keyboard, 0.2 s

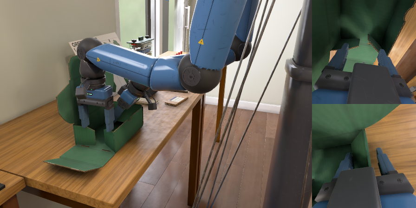R -142 404 935, -54 82 20, 35 0 94, 61. L -179 357 747, 0 100 1, 94 0 -34, 75. Base. Camera 439, 0 36 93, 100 0 0

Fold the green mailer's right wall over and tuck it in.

R> a1 f9 x3
